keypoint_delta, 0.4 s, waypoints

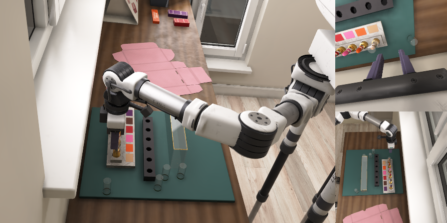R -54 764 779, -1 100 0, 8 0 -100, 36. Base. Camera 1723, 8 63 77, 99 -13 0

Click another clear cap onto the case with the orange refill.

R492524430500500499500500499
